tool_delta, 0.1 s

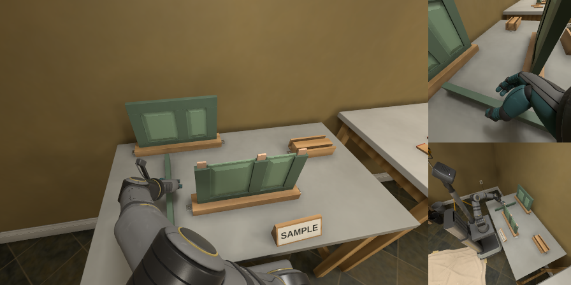R -168 580 424, -37 71 61, 93 31 20, 40, tips 12 13 105, 18 65 105, 3 66 105. Base. Camera 661, 0 67 74, 100 -1 0

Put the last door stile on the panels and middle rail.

R494505506500500500499t500501500i500499500m500500500 B500500500
